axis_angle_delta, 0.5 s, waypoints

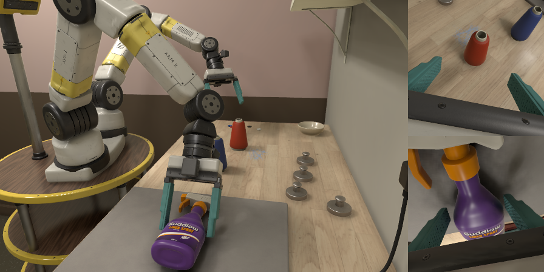R 446 -522 40, -17 -57 -81, 96 -28 0, 90. L 584 89 154, 21 -65 -73, -95 -32 1, 110. Camera 487 -1012 417, 0 94 -34, 100 -1 -4

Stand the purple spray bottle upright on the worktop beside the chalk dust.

right position: 0.0 -0.1 -0.2; rotation: -0.96 0.20 0.18 0.6; gripper: 6.9
left position: 0.0 0.0 0.0
